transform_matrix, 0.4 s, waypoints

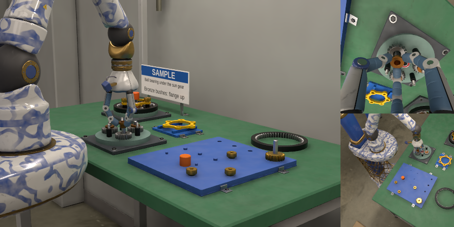R 422 116 897, 0 -1 -100, 5 100 -1, 22, tips 0 -19 146, 17 9 146, -17 9 146. Base. Camera -350 -1003 1223, 63 74 -22, 76 -65 0
matrix: -0.999 0.048 -0.004 0.422 0.048 0.999 -0.005 0.116 0.004 -0.005 -1.000 0.897; gripper: 0.022; thumb: 0.000 -0.019 0.146; index: 0.017 0.009 0.146; middle: -0.017 0.009 0.146
base: 0.000 0.000 0.000

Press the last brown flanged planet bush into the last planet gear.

matrix: -0.999 0.048 -0.003 0.422 0.048 0.999 -0.005 0.117 0.003 -0.005 -1.000 0.887; gripper: 0.008; thumb: 0.000 -0.007 0.141; index: 0.001 0.000 0.137; middle: -0.001 0.001 0.138
